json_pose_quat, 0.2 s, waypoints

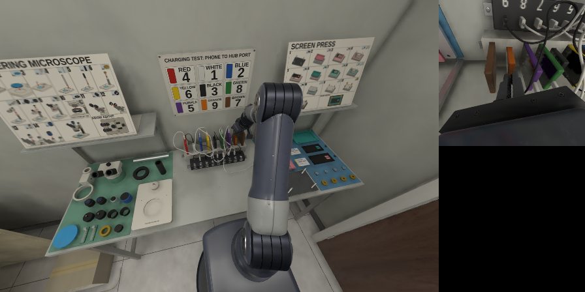R 637 -103 150, 39 14 -91, -35 94 0, 7. Base. Head -12 48. Camera 19 137 762, 65 -14 -74, -21 -98 0
{"arm": {"position": [0.637, -0.103, 0.150], "rotation": [0.209, -0.174, 0.962, 0.036], "gripper": 0.007}, "base": [0.000, 0.000, 0.000], "head": [-0.210, 0.839]}

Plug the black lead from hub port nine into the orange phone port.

{"arm": {"position": [0.637, -0.103, 0.145], "rotation": [0.210, -0.169, 0.962, 0.039], "gripper": 0.000}, "base": [0.000, -0.001, 0.001], "head": [-0.223, 0.848]}
